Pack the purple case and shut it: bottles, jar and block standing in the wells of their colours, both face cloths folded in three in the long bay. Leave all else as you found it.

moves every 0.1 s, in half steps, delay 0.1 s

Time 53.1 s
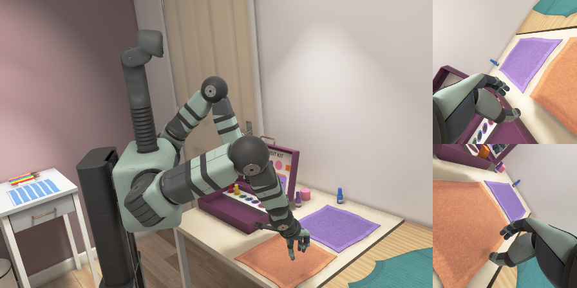C518 R545680500500600500568500573039t513513604i520565605m505565605r492534555e510574446 L532666561501600500411501454040t513487604i520435605m505435605r491467555e491553556

L443516412500500500500e519534462
L452538427e538556462
L466554448e548574467
L482558470e546576480
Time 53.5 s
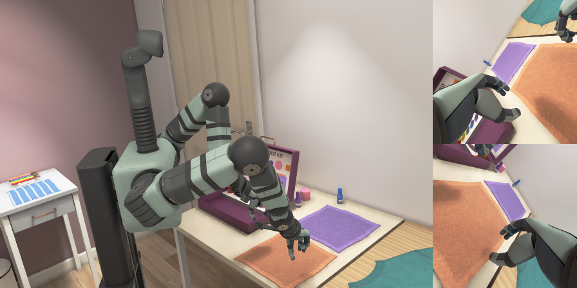C518 R545680500500600500568500573040t513513604i520566605m505566605r491534555e510574446 L519671540501600500411501455040t513487604i520435605m505435605r491467555e497563545

L490552489e540566493
L496530499500500500500e523540501
L496510501
hold
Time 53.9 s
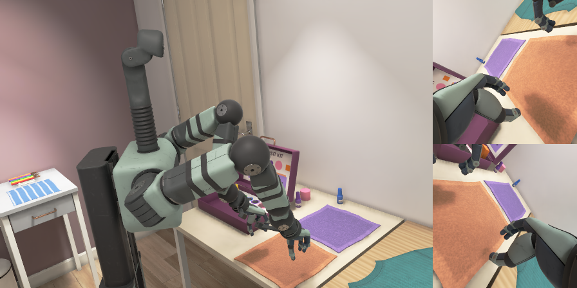C518 R545680500500600500568500573040t513513604i520566605m505566605r491534555e510574446 L518680537500600500411500455040t513487604i520435605m505435605r491467555e502572544

hold
hold
hold
R499500503
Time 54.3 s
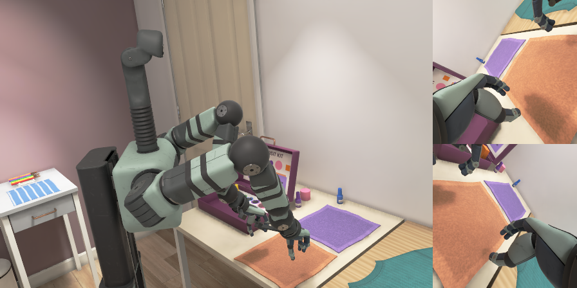C518 R545680500500600500568500573040t513513604i520566605m505566605r491534555e510574446 L518680537500600500411500455040t513487604i520435605m505435605r491467555e502572544

R497500505 L499500504
hold
hold
hold
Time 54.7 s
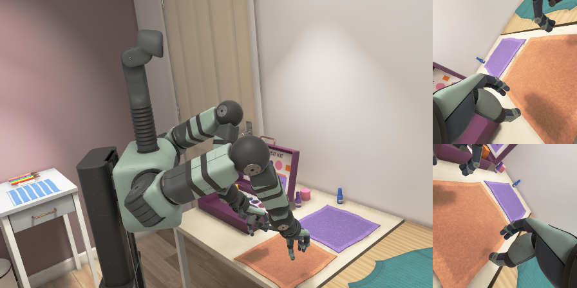C518 R545680501500600500568500573040t513513604i520566605m505566605r491534555e510574446 L518680538500600500411500455040t513487604i520435605m505435605r491467555e502572544

R497516499 L497516499e515524506
R499534496 L497534497e527548510
R499546496 L499546496e531562511
R499548496501500497500 L499548498e526564508
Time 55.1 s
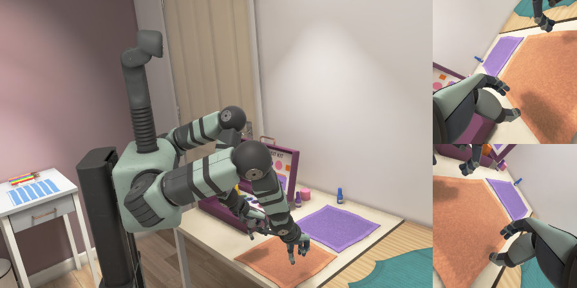C518 R545686500500600500568500573040t513513604i520566605m505566605r491534555e512579447 L518687537500600500411500455040t513487604i520435605m505435605r491467555e506581546

R497542497 L496542499e518552502
R497534497 L496534499
R496528501 L496528501500500500500
R496526501 L496528501
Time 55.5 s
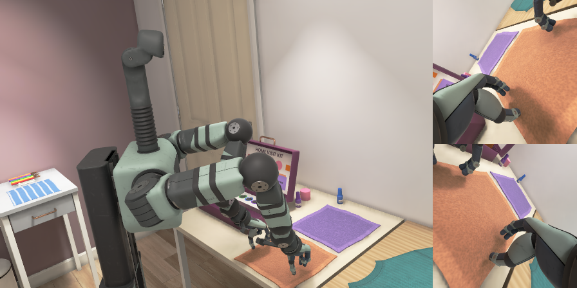C518 R545694499501600500568499573040t513513604i520566605m505566605r491534555e514585447 L518694537500600500411500455040t513487604i520435605m505435605r491467555e508588545

R499516503 L499516503
hold
hold
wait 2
R498498501
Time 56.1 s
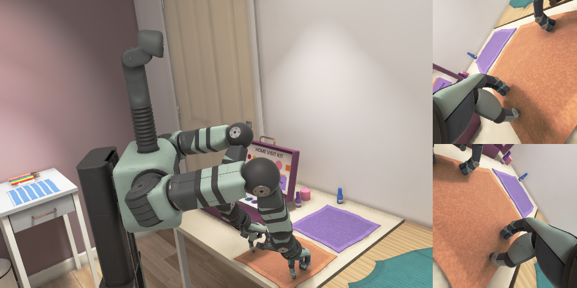C518 R545697500501600500568499573040t513513604i520566605m505566605r491534555e515588447 L517697537500600500411500455040t513487604i520435605m505435605r491467555e509592544

hold
R498496501
hold
R498498501
hold
L498500501
R498500501
R498502501 L498502501
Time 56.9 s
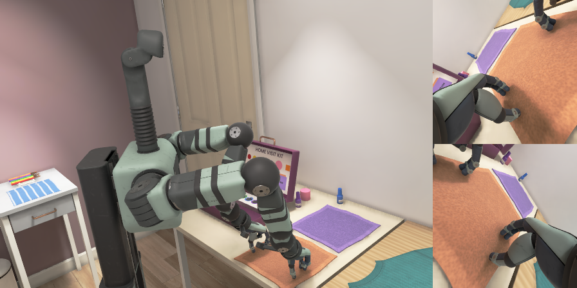C518 R545697499501600500568499573040t513513604i520566605m505566605r491534555e515588447 L518697537500600500411500455040t513487604i520435605m505435605r491467555e509592545

R498504501 L498504501
R496504501 L498504501
R496504501 L498504501
R496506501 L497504503
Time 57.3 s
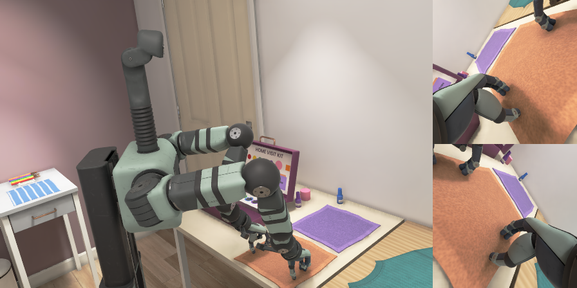C518 R545698499501600500568499573040t513513604i520566605m505566605r491534555e515589447 L518698536500600500411500455040t513487604i520435605m505435605r491467555e509592544

R499506503t500503500i500497500m500497500 L497504503t500496500i500503500m500503500
Rt500505500i500495500m500496500 Lt500495500i500505500m500504500
R498506501m500496500 L498504501t500495500
Ri500496500m500496500 Lt500495500i500505500m500504500
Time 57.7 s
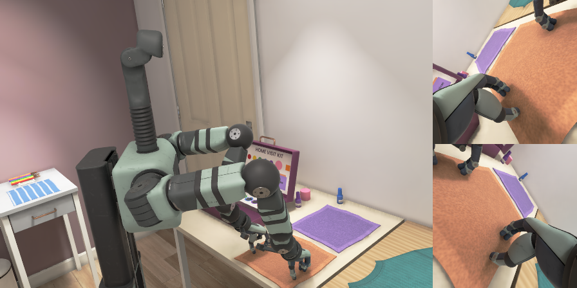C518 R545698500501600501568499573036t512514604i520563605m505563605r491534555e515590448 L518698537500600500411500455034t513484604i520437605m505437605r491467555e509593544

R497504499t500504500i500496500m500496500 Li500504500m500504501
Ri500496500m500496500 Lt500496500i500505500m500504501
Rt501505500i500496500m500496500 Lt500495500i500505500m500504500
R498504501i500496500m500496501 Lt500495500i500505500m500505500
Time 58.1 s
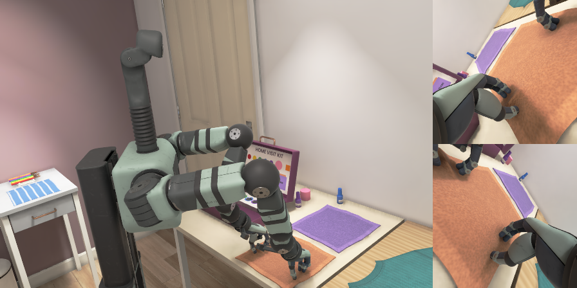C518 R545698500501600501568499573029t512516605i520559605m505558605r491534555e515590448 L518698537500600500411500455026t513481605i520442605m505442605r491467555e509593544

Rt500505500i500495500m500496501 Lt500495500i500505500m500505500
Rt500505500i500495500m500496500 Lt500495500i500505500m500505500
Rt500505500i500495500m500495500 Lt500495500i500505500m500505500
R497504499t500506500i500495500m500495500 L496502501t500494500i500506500m500505500
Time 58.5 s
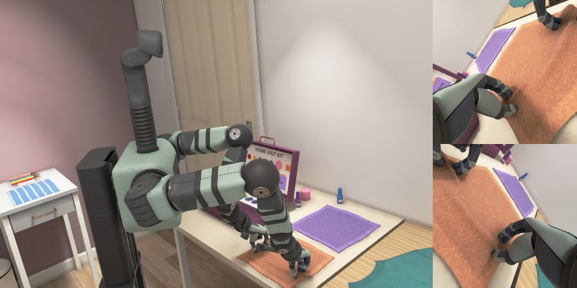C518 R545698500501600501568499573022t512520605i520554605m505555605r491534555e515589448 L518698537500600500411500455017t512477605i520447606m505447605r491467555e509593544

Rt500506500i500495500m500495500 Lt500494500i500506500m500505500
Rt501506500i500494500m500495500 Lt500493500i500506500m500505500
Rt501506500i500494500m500495500 Lt500493499i500507499m500505500
R497504499t500507500i500494500m500495500 Lt500492499i500507499m500505500
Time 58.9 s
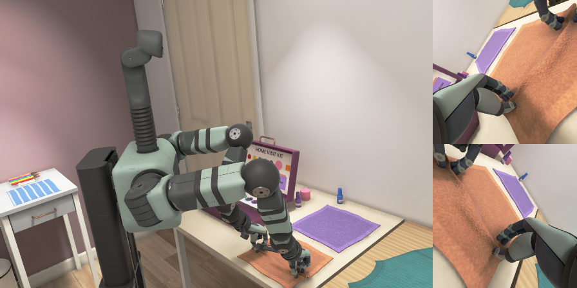C518 R545698500501600501568499573011t512525605i520548606m505549606r491534555e515589448 L518698537500600500411500455005t513471605i520454606m505453606r491467555e509593544

R497504499t500508499i500493499m500494500 Lt500492499i500507498m500506499
R497504499t500503499i499492498m500494499 Lt500497499i499507498m500507499
Ri499492498m500493499 Lt501488496i498506498m499506497
Rt500510498i498496499m499496498 Lt502476491i496511496m499511494r500499498
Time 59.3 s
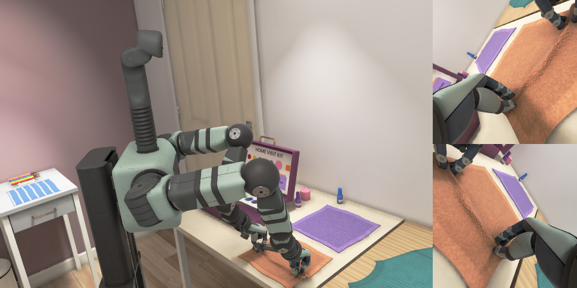C518 R545697500501600501568499573006t513525605i521543606m506545606r491534555e515589448 L518698537500600500411500455003t513472606i522457606m506455607r491467555e509593544

Rt502523492i497491496m499492495r500500498 Lt504465483i494515493m498515490r500500497
Rt503534485i495486493m498487491 L496504501t504463481i494516492m498516490
Rt504536482i495484492m498484490r500500497 Li493516492m497517490r500500498
Lr500500498
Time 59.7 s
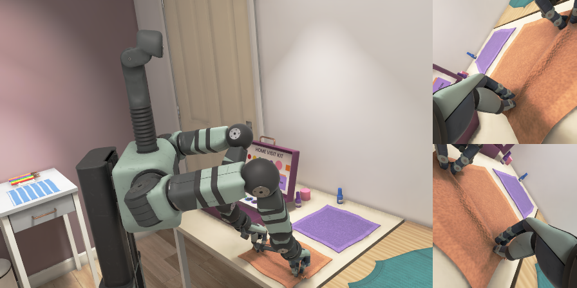C518 R545697500501600501568499573003t513528605i520543606m506544605r491534553e515589448 L518698536500600500411500455000t512469605i520458605m505456606r491466552e509593544

Rr500500498 Lt505464481r500500498
Rr500500498 Lr500500498
Rr500500498 Lr500499498
Rr500500498 Lr500499498
R499492498r500501498 L496490501r500499498
R499468498r500501498 L496468501
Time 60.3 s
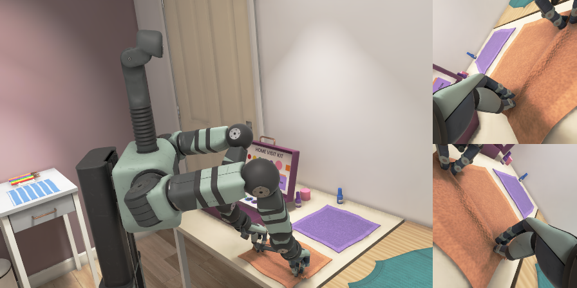C518 R545697500501600501568499573002t513528605i520543606m506544605r491534550e515589447 L518698536500600500411500455000t513469605i521458605m505456606r491465549e509592544

R500440500i495482491 L497440503r500499499
R499412503r500501498 L496414501r500499499
R498400501498500501500 L496400501
R498396501r500501499 L496396501
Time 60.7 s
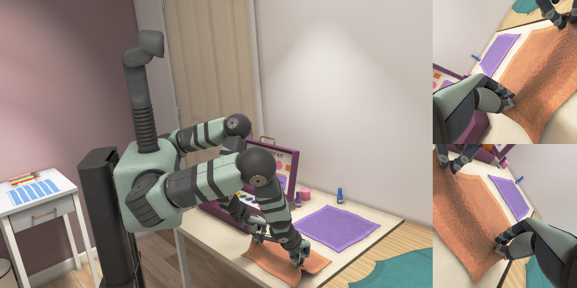C518 R545686500501600501568499573002t513528605i521543606m506544605r491535548e512579446 L518687537500600500411500455000t513469605i521458605m505456606r491464547e507582547

R498396501 L498396501
R501398502 L498396501e448402541
R501398504498502501500 L501398504
R504400505498506501500e452444495 L509400508500504500500
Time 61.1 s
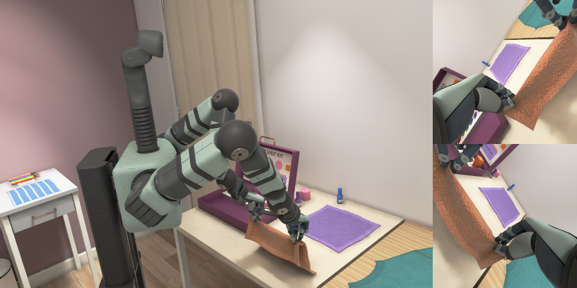C518 R545664500500600500568500573002t513528605i521543606m506544605r491536547e502562444 L518664537500600500411500454000t513469605i521458605m505456606r491464547e498561555

R513412513498512501500 L527412518500512500500
R525432523500522500500 L556434534500522500500
R535458530500530500500 L579458545500530500500
R541482535498534501500 L592480554500534500500
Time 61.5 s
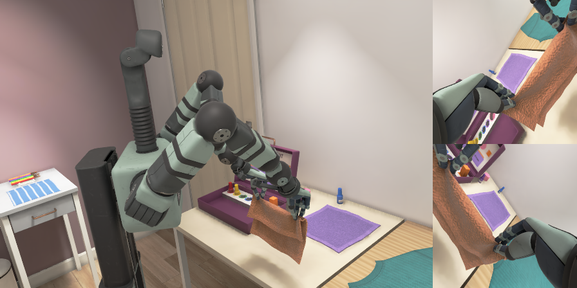C518 R549644503500600500577500564002t513528605i521543606m506544605r491536547e493551448 L526644541500600500406500465000t513469605i521458605m505456606r491464547e489549578

R542494537498536501500 L597492556500538500500
R539496535499536498500 L596496554499538498500
R539494533499536498500 L592496554501538497500
R536494532499536498500 L589496552501536497500
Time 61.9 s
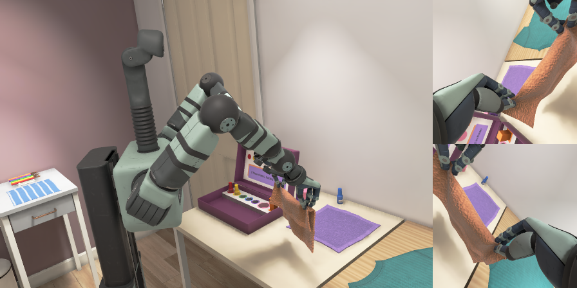C518 R557643509499600499590501545002t512528605i521542606m506544605r491536547e495551459 L545643552499600499401499488000t513469606i521458606m505457606r491464547e489555595

R532496527500532500500 L579496547501532497500e506544549
R525498519500524500500t506535482 L563496536501526497500
R516498509501516497500 L539496521502516499500
R504498501i494484492 L513496506
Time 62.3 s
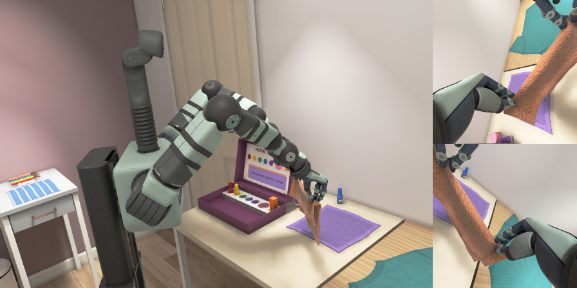C518 R565642516499600499597501523002t511528605i521542605m506544605r491536547e497554470 L562642562500600500401500511000t514469606i521458606m505457605r491464547e489563606

R498498494500502500500 L497498499502502499500
R496498493
Rm498484491
L496500499500500500500
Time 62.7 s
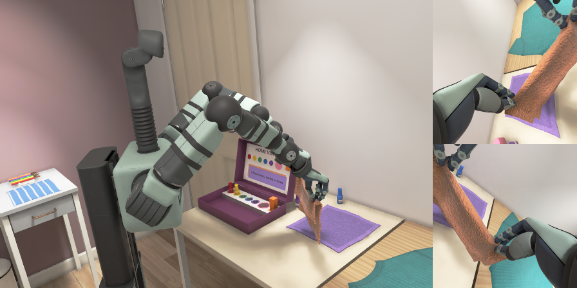C518 R565642517500600500598500519002t511528605i521542605m506544605r491536547e498554472 L565642563500600500401500514000t514469606i521458606m505457605r491464547e489564606

B500500502
B498501510
B495502522
L494498500 B493503536
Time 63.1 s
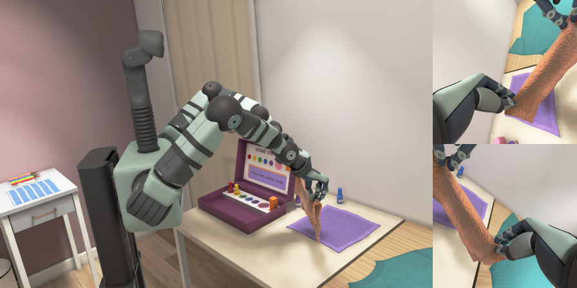C518 R566642518499600500598501520002t511528605i521541605m505544605r491536547e498554473 L564642565500600500401500513000t514469606i521458606m505457605r491464547e488564607

B491504548
B489504558
R497498499 B487505566
B485505572
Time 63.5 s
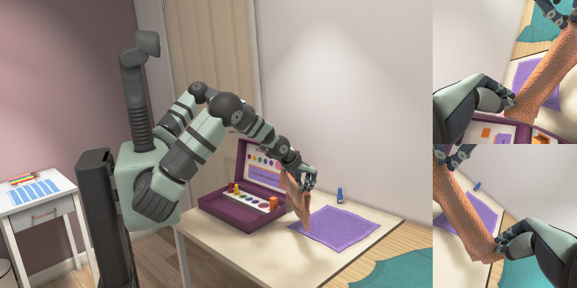C518 R558642542500600499593501536002t511528605i521542605m505544605r491536547e499554489 L550642588500600500400500497000t514469606i521458606m505457605r491464547e464564619

B485505575
B485505576
B485505574
B486505570
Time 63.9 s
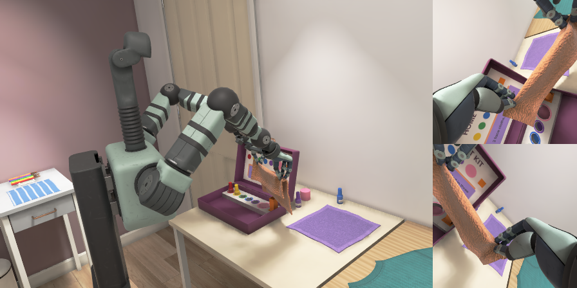C518 R545642570500600499585500553002t512528605i521542605m505544605r491536547e497554503 L527642613500600500402500478000t513469606i521458606m505457605r491464547e441564626

B488505563
B489504556
B491503546
B494503532
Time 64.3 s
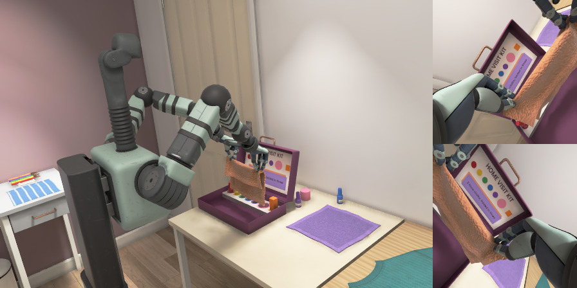C518 R524642596500600499571501570002t513528605i521542605m505543605r491536547e492554522 L498642634500600500409500458000t513469606i521458606m505457606r491464547e410564628

B496502519
hold
hold
hold
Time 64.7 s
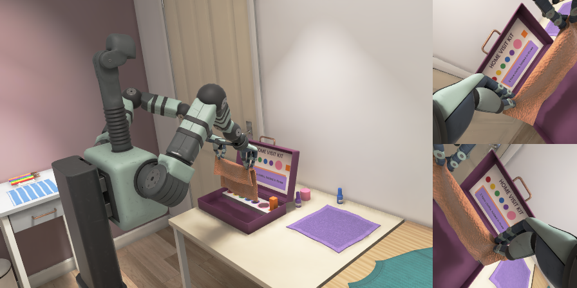C518 R519642601500600499568501573002t513528605i521542605m505543605r491536547e490554524 L490642637500600500412500453000t513469606i521458606m505457606r491464547e405564628

hold
hold
L497498497
hold
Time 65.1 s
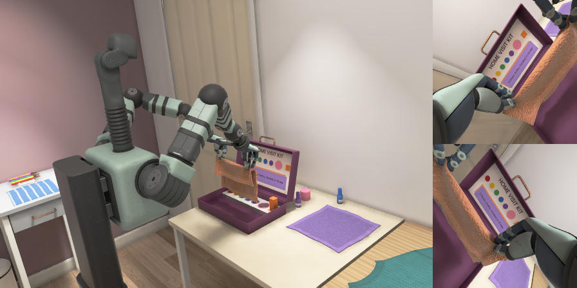C518 R519642600500600499568501573002t513528605i521542605m505543605r491536547e490554524 L491642637500600500412500453000t513469606i521458606m505457606r491464547e405564628

hold
L499498498
hold
hold
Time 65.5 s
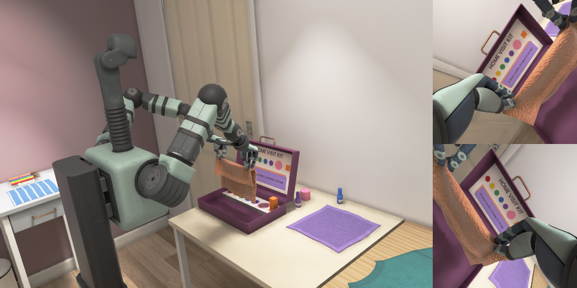C518 R519642600500600499568501573002t513528605i521542605m505543605r491536547e490554524 L491642637500600500412500453000t513469606i521458606m505457606r491464547e405564628

hold
hold
hold
hold
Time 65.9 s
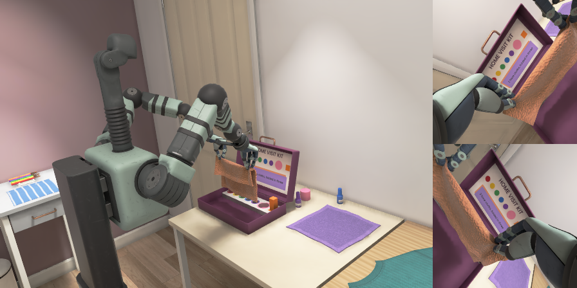C518 R519642600500600499568501574002t513528605i521542605m505543605r491536547e490554524 L491642637500600500412500453000t513469606i521458606m505457606r491464547e405564628

hold
hold
hold
hold
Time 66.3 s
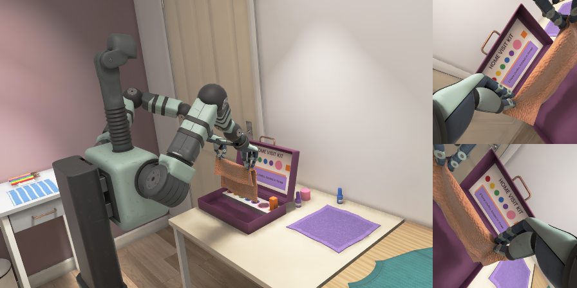C518 R519642600500600499568501574002t513528605i521542605m505543605r491536547e490554524 L491642637500600500412500453000t513469606i521458606m505457606r491464547e405564628

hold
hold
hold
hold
